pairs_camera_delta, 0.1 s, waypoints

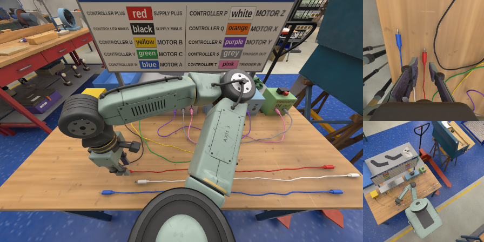R -202 159 424, -2 69 72, -3 -72 69, 26. Base. Head 0 46. Camera 477, 0 -69 -72

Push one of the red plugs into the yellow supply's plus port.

position x=+1 y=+23 z=+29 rotation rx=+0.1 ry=+0.3 rz=-0.3 grip=-3 | base forward=-1 left=+0 turn_left=+0.0 | head pan=+0.2 tilt=-0.1
